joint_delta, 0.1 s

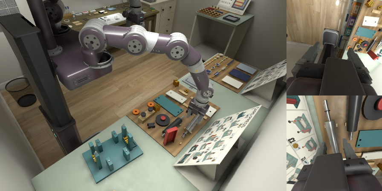R joints 48 92 -10 64 0 34 126, 397 -560 920, 0 0 -100, -11 99 0, 55. L joints -33 28 8 97 0 46 33, 411 -43 1232, 0 0 -100, 0 -100 0, 94. Torso joints 949. Base. Camera -274 -776 1679, 53 49 -69, 71 -70 5

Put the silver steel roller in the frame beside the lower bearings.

R499551494435499521502500 L501505499495500502498500 B500500500
